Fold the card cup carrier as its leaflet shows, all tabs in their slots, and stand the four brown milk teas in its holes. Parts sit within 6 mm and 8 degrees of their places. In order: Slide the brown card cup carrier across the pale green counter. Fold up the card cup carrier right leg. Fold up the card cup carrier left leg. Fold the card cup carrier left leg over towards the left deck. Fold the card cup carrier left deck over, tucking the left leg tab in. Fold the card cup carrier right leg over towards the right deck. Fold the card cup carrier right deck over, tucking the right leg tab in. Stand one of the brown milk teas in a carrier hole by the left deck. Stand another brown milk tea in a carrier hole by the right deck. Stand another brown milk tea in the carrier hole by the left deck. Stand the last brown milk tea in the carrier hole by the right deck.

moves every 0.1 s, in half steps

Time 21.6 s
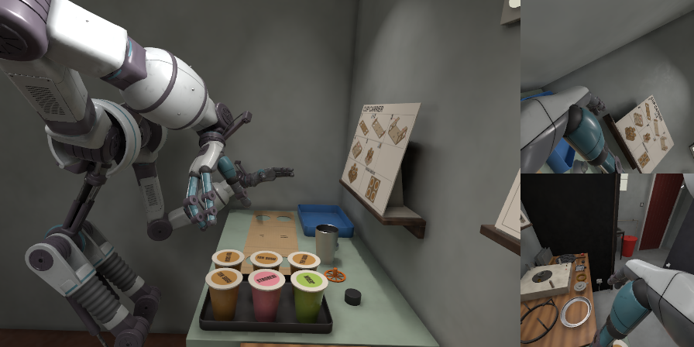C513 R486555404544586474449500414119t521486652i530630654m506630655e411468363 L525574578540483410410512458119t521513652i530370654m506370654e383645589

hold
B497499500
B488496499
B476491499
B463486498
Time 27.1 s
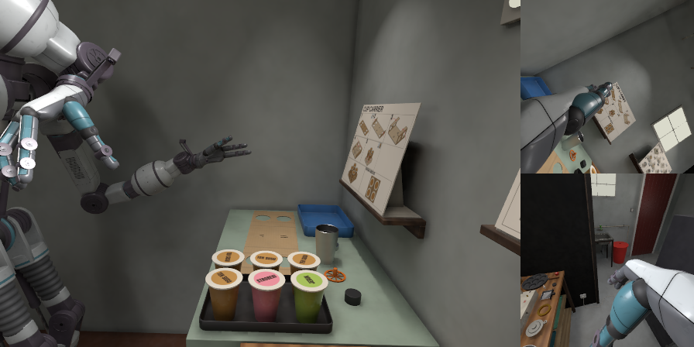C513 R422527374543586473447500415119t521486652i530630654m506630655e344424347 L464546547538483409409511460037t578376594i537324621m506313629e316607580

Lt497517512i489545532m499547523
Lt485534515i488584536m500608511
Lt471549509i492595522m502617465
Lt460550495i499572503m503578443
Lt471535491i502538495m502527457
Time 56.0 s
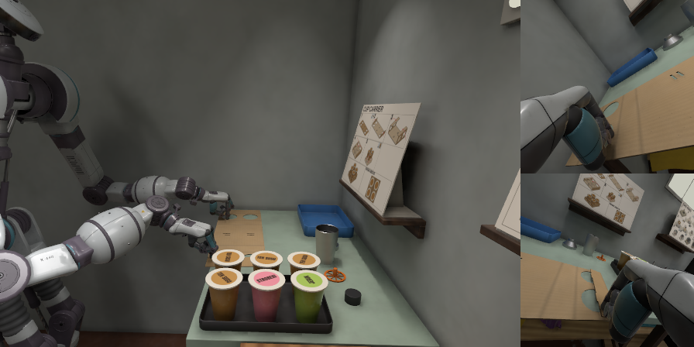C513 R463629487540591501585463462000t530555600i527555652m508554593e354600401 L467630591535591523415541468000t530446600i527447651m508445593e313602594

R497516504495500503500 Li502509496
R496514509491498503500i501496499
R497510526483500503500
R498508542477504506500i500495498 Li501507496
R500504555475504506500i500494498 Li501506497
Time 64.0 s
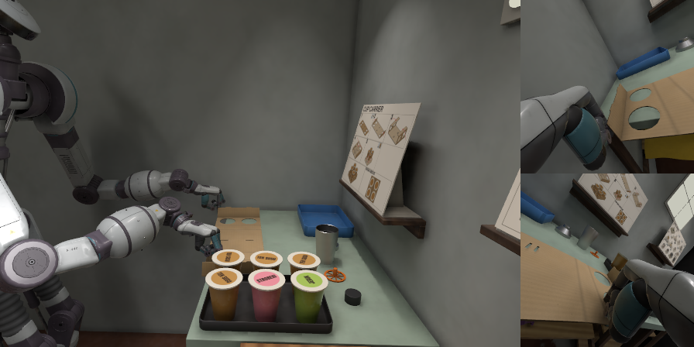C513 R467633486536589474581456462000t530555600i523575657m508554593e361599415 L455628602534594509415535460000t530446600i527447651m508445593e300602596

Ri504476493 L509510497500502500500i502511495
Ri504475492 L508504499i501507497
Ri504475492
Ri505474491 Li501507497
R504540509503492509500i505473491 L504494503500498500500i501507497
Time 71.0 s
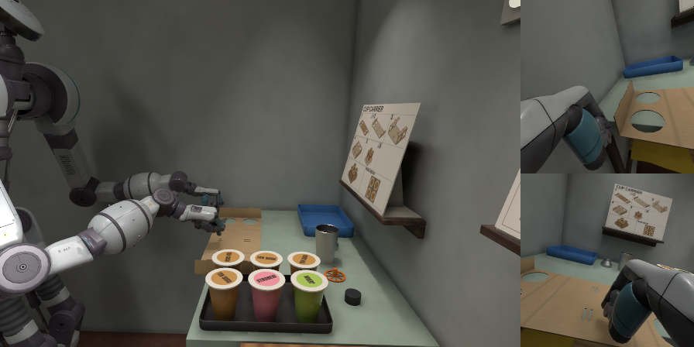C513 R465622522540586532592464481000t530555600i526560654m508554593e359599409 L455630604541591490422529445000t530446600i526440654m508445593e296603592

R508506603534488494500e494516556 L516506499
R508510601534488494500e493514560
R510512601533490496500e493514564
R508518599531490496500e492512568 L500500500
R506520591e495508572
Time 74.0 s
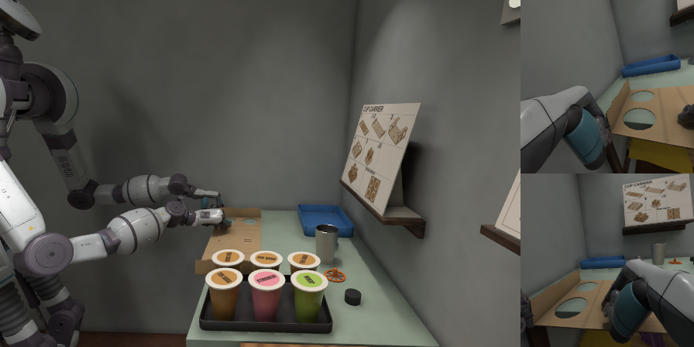C513 R467632559540570560591464481000t530555600i526563655m508554593e355604438 L455632600540591492422529444000t530446600i525435655m508445593e298605588

Ri501494498 L508466489
L509458485i501507498
Ri501493498 L508450481498504498500i501506498
L507444471498508498500i502509497
Ri500492497 L508442459498510498500i502509497
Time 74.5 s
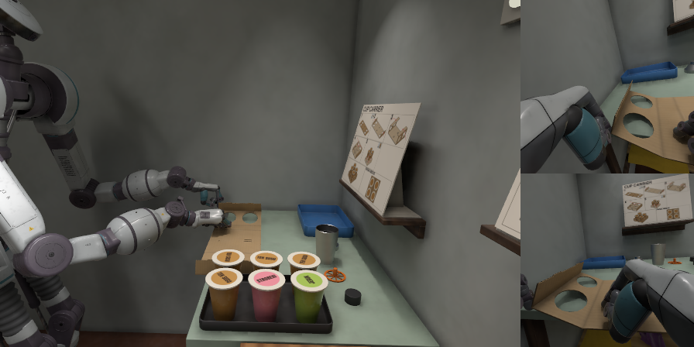C513 R467632559540570560591464481000t530555600i526562654m508554593e355604438 L455621597541591491422530445000t530446600i525437655m508445593e299605590

Ri500493498 L506448444496512497500
L505460430492514497500i501507498
L504472421491516494500
Ri501492497 L504476419489518494500i500505498e497498504
L504492464489514496500e493488525
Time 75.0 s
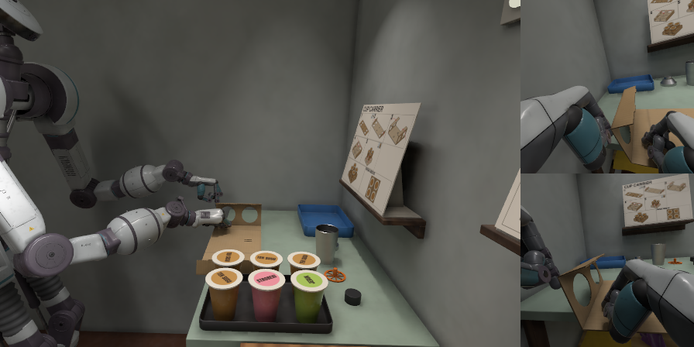C513 R467632559540569560591464481000t530555600i526562654m508554593e355604438 L455611580543588482417530453000t530446600i526442653m508445593e299604590

Ri501491497 L506512534490510500500e490474553
Ri501491497 L505540584491506504500e488466567
L505562594491504506500i500501500e490464567
R502518500i501491497e509498497 L506570576493502505500
R502498498e513494494 L505564552
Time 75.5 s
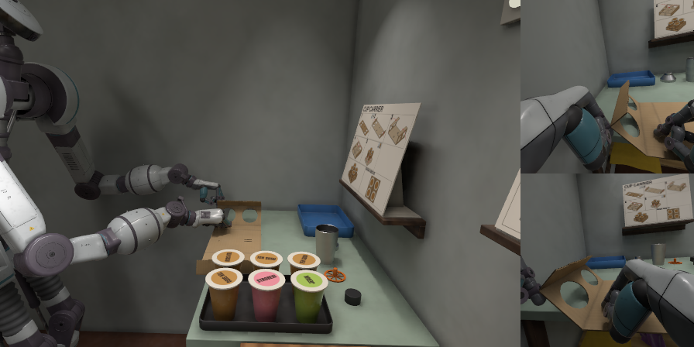C513 R467632559540570560591464481000t530554600i526561654m508554593e355604438 L455619592539588473414525456000t530446600i526442653m508445593e298597604

R504482478493504505500e516492480 L504548525i500499500
R503470448489506506500i501491497e513492460 L503536509500500500500
R505466418484510507500i500499500e515490442 L498526498
R503476403482510509500i500502501e509490437 L497520493i500498501
R506488399482512509500i500502501e507490438 L497516493
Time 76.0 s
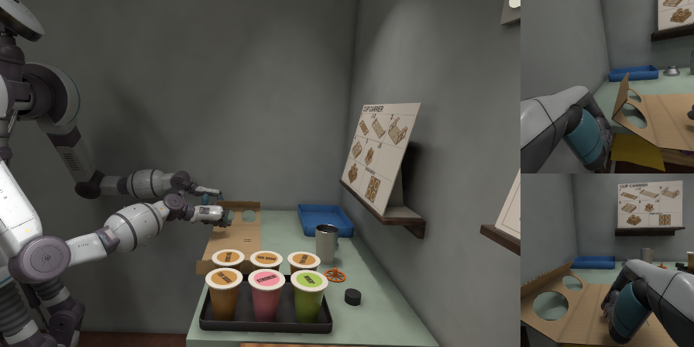C513 R468626545540577550592467478000t529554600i526558653m508554593e358603428 L456629597539588472414524456000t530446600i526441653m508445593e297597604

R510496398482512509500e505490440 Li500499500
R514506403482512509500e506490446
R516512411482510507500e506490454
R519520426487506506500e503490462 Li499499500
R523528439e502492466
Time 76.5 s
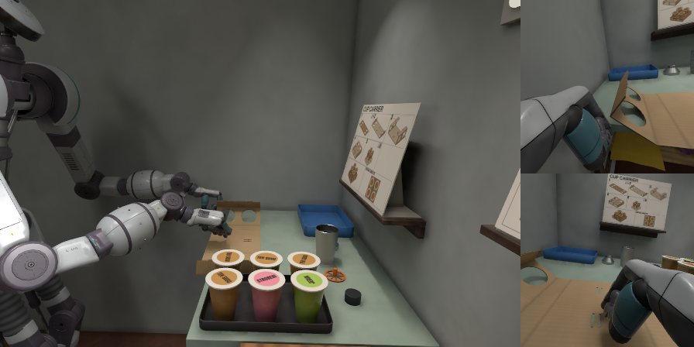C513 R471627522539585536592469475000t530555600i526559654m508554593e359600415 L456630596539588472414524456000t530446600i526441653m508445593e297598603

R519532461e498496477
R510536479e496502491
R503530496e493504503
R498532500e493504505
R498534500e493506505
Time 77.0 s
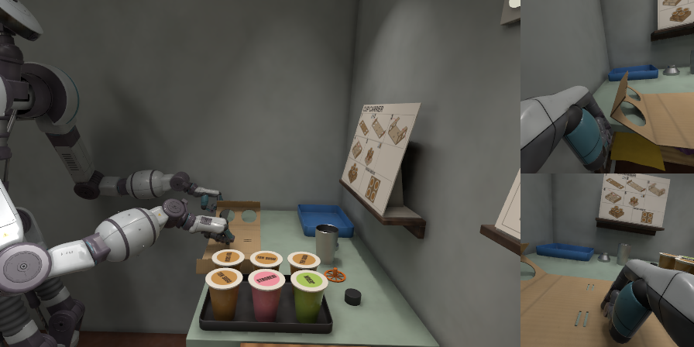C513 R474631517539585536592469475000t530555600i526558653m508554593e359600412 L455630596539588473414525456000t530446600i526441653m508445593e297598603

R500534500i499501500e495506505
Ri499501500e497506506
Ri499500500
Ri499502501
Ri499501500
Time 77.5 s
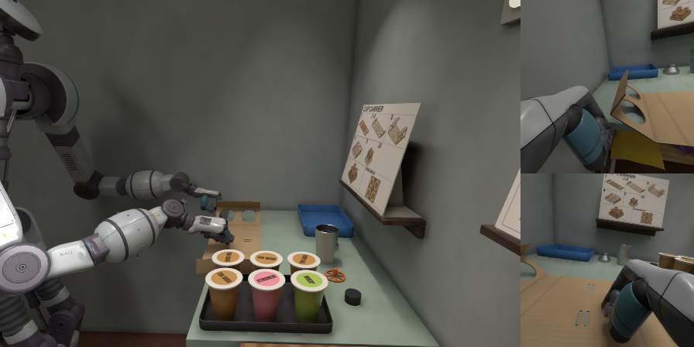C513 R473631517539584536591468475000t530555600i526560654m508554593e358600412 L455631596539588473414524456000t530446600i526441653m508445593e297598603

Ri499500500
Ri499500500 L508500501
Ri499501500 L512500502
Ri499500500
hold
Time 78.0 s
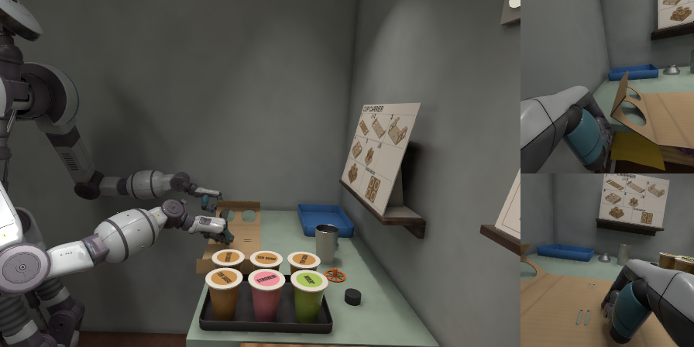C513 R473631517539584536591468475000t529554600i526559653m508554593e358600412 L456630596539588473414524456000t530446600i526441653m508445593e297598603

Ri499501500
hold
hold
Ri499502501 L501502482500498502500
Ri499503501 L494506454499496504500
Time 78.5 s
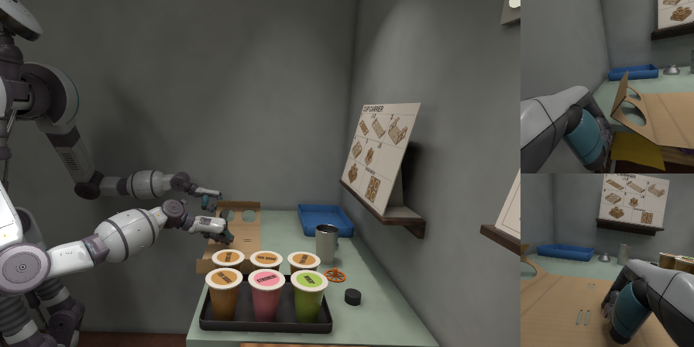C513 R473631517539585536591468475000t529554600i526559653m508554593e358600412 L456630596539588473414524456000t530446600i526441653m508445593e297598602

Ri499502501 L492510431
Ri499501500 L497510424500498502500
L503508427
L504508432
Ri499502501 L505506448
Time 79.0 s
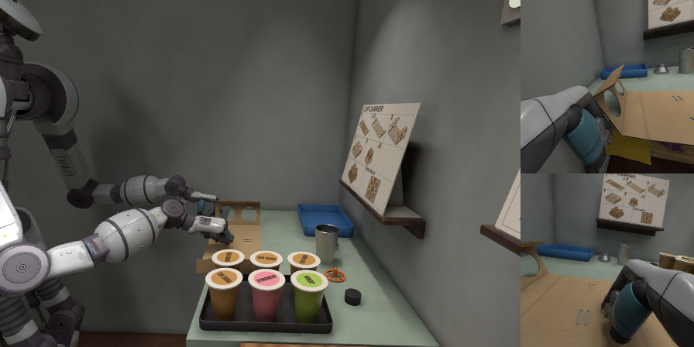C513 R473631517539585536591468475000t529554600i526559653m508554593e358600412 L454632578538588473414523454000t530446600i526441653m508445593e296605589

Ri499503501 L504504464
Ri499502501 L505498483
L504496487i500499501
L506486487500502500500
L506476487500506498500
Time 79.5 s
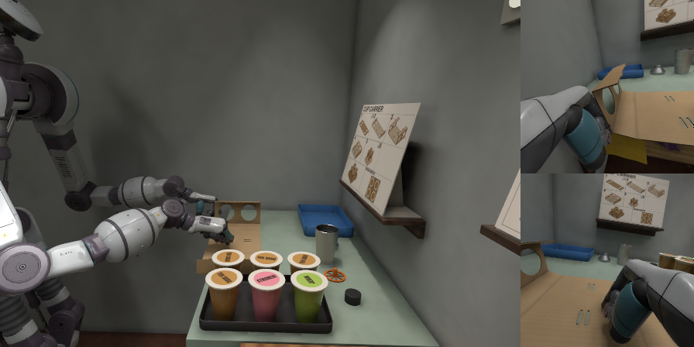C513 R473631517540585536591468475000t530554600i526560654m508554593e358600412 L454630574538588473414523454000t530446600i525438654m508445593e297607585

L506468487501510494500i500499500
L507464485499512492500i500499501
L506464479500512490500i500498501
L505464472498512489500i500498501
L502470464496514487500i500502500
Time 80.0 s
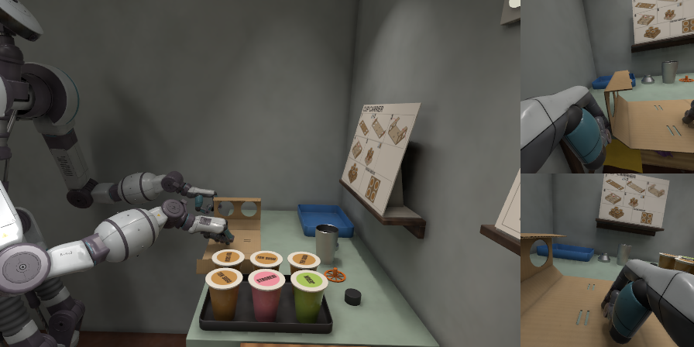C513 R473631517539585536591468475000t530554600i526560654m508554593e358600412 L454622570542586470412529462000t530446600i525434655m508445593e296604590

L505474462494514487500i501506498
L504486468496512489500
Li501508498
Li501508498
hold
